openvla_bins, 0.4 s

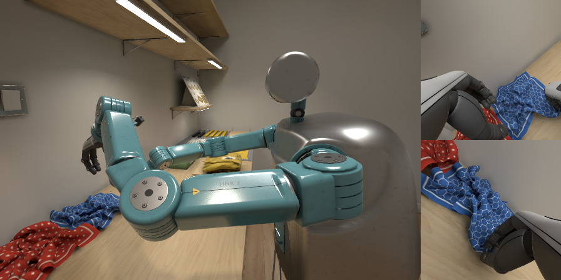R -293 249 816, -4 97 23, -96 -10 26, 0, tips 16 41 122, 21 55 124, 4 56 124. L -325 91 633, 2 92 40, 94 12 -33, 41, tips 15 -18 124, 21 -75 126, 4 -75 126. Base. Camera 1220, 1 -98 -22

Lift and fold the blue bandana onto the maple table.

134 112 123 128 128 128 0 128 128 128 128 128 128 128 128 128 128 128 128 128 128 128 109 128 128 128 128 128 128 128 128 128 128 128 128
